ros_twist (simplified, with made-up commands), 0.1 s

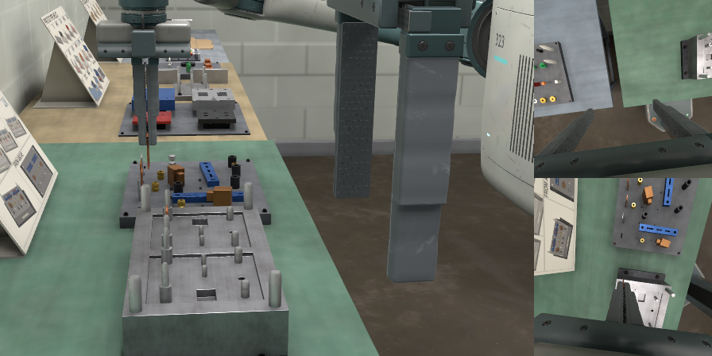R 605 -183 158, 0 -1 -100, -100 1 0, 2. L 446 504 278, 0 0 -100, 0 -100 0, 128. Base. Camera 570 937 435, -12 -95 -29, -99 12 1

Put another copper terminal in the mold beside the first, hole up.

right_twist: {linear: {x: -0.043, y: 0.231, z: -0.002}, angular: {x: 0.00, y: 0.00, z: 0.00}}
right_gripper: {position: 0.000}
left_twist: {linear: {x: 0.000, y: 0.000, z: 0.000}, angular: {x: 0.00, y: 0.00, z: 0.00}}
left_gripper: {position: 0.128}
cmd_vel: {linear: {x: 0.000, y: 0.000}, angular: {z: 0.00}}
